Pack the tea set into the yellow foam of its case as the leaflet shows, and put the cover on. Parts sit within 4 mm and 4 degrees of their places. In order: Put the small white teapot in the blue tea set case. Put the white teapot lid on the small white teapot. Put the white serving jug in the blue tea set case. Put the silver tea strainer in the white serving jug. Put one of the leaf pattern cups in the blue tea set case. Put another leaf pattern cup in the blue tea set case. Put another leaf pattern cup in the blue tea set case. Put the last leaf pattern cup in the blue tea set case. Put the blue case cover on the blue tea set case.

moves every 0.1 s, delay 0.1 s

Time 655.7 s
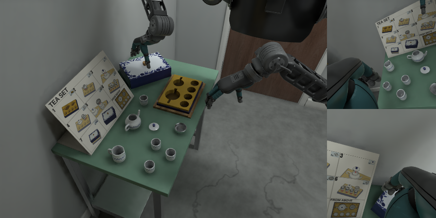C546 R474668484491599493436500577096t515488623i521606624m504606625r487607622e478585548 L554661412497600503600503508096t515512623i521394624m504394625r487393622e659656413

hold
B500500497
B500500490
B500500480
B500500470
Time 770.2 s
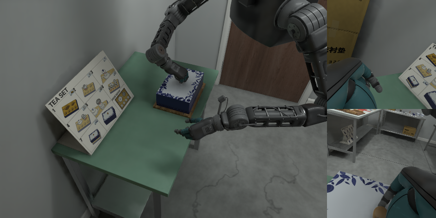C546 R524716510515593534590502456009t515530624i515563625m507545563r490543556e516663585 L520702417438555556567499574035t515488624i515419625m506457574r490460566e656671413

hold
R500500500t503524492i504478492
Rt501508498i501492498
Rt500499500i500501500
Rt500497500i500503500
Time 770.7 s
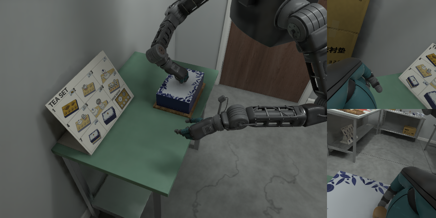C546 R524717510515593534590502456010t515529624i515563625m507545563r490543556e516663585 L520702417438555556567499574035t515488624i515419625m506457574r490460566e656671413

Rt500495500i500504500
Rt500486500i500515500m500500502r500498504
Rt500488500i500513500m500498507r500499505
Rt500492500i500508500m500498508r500500506
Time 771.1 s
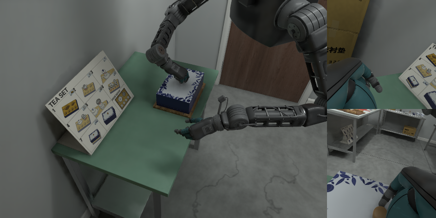C546 R523716510515593534590502456020t515523624i515570626m507545564r490542557e516663585 L519702417438555556567499574035t515488624i515419625m506457574r490460566e656671413

Rt500498500m500499507r500499506
Rm500501504
Rm500501503r500499503
hold
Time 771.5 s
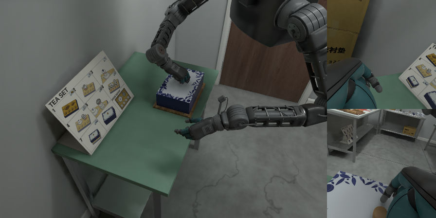C546 R523716510515593534590502456031t515515624i515578626m507543572r490540564e516663586 L519702417438555556567499574035t515488624i515419625m506457574r490460566e656671413

Rr500500501
R500499500
hold
hold
R500499500
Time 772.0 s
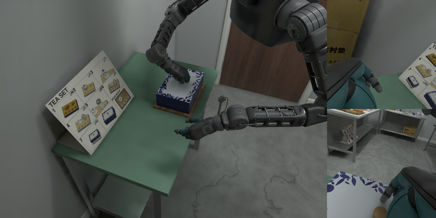C546 R523716510515593534590502456031t515515624i515578626m507544574r490540566e516663586 L519702417438555556567499574035t515488624i515419625m506457574r490460566e656671413

R500494500
R499486499
R498475496
R497466494
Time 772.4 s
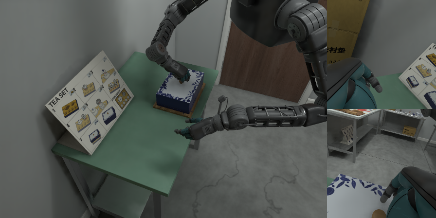C546 R523712509514593534590502456031t515515624i515578626m507544574r490540566e516663586 L519702417438555556567499574035t515488624i515419625m506457574r490460566e656671413

R496457491
R495453489e483483491
R495459490e481479492
R496471493e486484494
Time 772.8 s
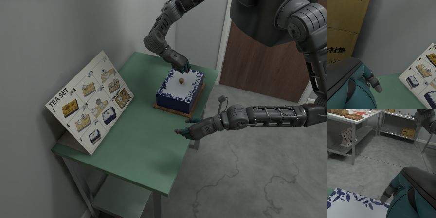C546 R522695505514593534590502456031t515515624i515578626m507544574r490540566e511659583 L520702417438555556567499574035t515488624i515419625m506457574r490460566e656671413

R499486497e494493497
hold
R500500500
hold
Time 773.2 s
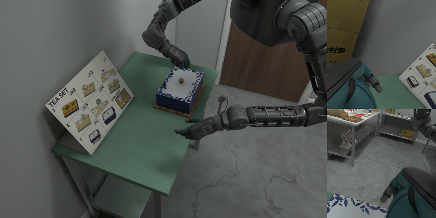C546 R521690504514593534590502456031t515515624i515578626m507544574r490540566e507654582 L520702417438555556567499574035t515488624i515419625m506457574r490460566e656671413

hold
hold
hold
hold
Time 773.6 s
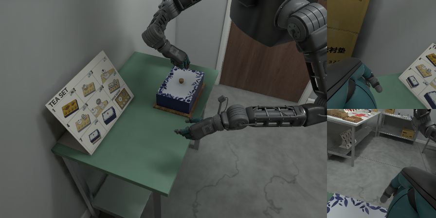C546 R521690504514593534590502456031t515515624i515578626m507544574r490540566e507654582 L519702417438555556567499574035t515488624i515419625m506457574r490460566e656671413

hold
hold
hold
hold
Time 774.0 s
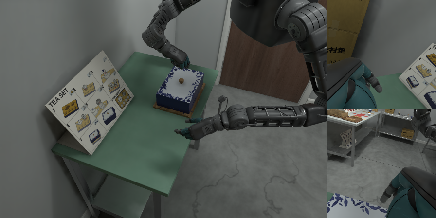C546 R521690504514593534590502456031t515515624i515578626m507544574r490540566e507654582 L519702417438555556567499574035t515488624i515419625m506457574r490460566e656671413

done
